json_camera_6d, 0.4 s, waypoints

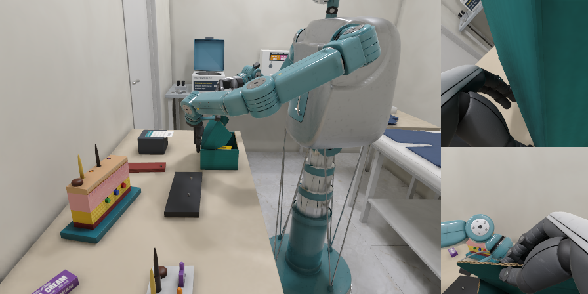R 22 -194 1102, -7 78 -62, -98 -16 -9, 0, tips 15 39 124, 21 52 125, 4 57 125. L -90 -8 1138, -2 93 37, 8 37 -92, 70, tips 15 -4 124, 21 -90 125, 5 -89 125. Base. Camera 1293, 3 -93 -37
{"right": {"position": [0.022, -0.194, 1.102], "rotation": [0.167, -0.602, -0.781, -0.984, -0.156, -0.090], "gripper": 0.000, "thumb": [0.015, 0.039, 0.124], "index": [0.021, 0.052, 0.125], "middle": [0.004, 0.057, 0.125]}, "left": {"position": [-0.090, -0.008, 1.138], "rotation": [0.997, -0.008, 0.082, 0.079, 0.374, -0.924], "gripper": 0.070, "thumb": [0.015, -0.004, 0.124], "index": [0.021, -0.090, 0.125], "middle": [0.005, -0.089, 0.125]}, "base": [0.000, 0.000, 0.000]}

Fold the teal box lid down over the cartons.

{"right": {"position": [0.037, -0.181, 1.108], "rotation": [0.382, -0.504, -0.775, -0.897, -0.404, -0.179], "gripper": 0.000, "thumb": [0.019, 0.067, 0.109], "index": [0.019, 0.034, 0.115], "middle": [0.005, 0.046, 0.120]}, "left": {"position": [-0.090, -0.008, 1.138], "rotation": [0.996, -0.003, 0.088, 0.083, 0.376, -0.923], "gripper": 0.069, "thumb": [0.015, -0.004, 0.124], "index": [0.021, -0.089, 0.126], "middle": [0.005, -0.089, 0.125]}, "base": [0.000, 0.000, 0.000]}
